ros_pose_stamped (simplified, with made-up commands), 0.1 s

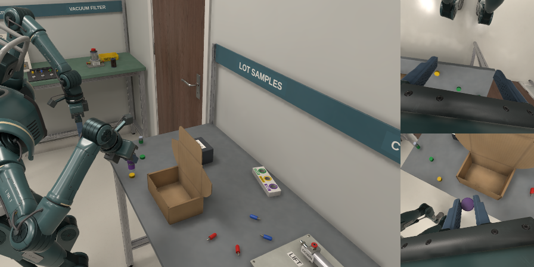R 414 -334 269, 45 42 -79, 68 -73 0, 24. L 286 35 214, 0 0 -100, 0 100 0, 110. Base. Camera 266 -1216 864, 35 79 -50, 92 -40 2
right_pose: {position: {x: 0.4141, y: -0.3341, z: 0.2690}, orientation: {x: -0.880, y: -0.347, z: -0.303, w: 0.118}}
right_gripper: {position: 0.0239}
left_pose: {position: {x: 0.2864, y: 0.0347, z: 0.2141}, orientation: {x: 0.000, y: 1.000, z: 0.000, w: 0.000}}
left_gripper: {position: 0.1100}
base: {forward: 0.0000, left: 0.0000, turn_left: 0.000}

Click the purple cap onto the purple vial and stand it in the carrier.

right_pose: {position: {x: 0.4141, y: -0.3339, z: 0.2692}, orientation: {x: -0.880, y: -0.347, z: -0.303, w: 0.118}}
right_gripper: {position: 0.0000}
left_pose: {position: {x: 0.2865, y: 0.0349, z: 0.2141}, orientation: {x: 0.000, y: 1.000, z: 0.000, w: 0.000}}
base: {forward: 0.0000, left: -0.0060, turn_left: 0.007}
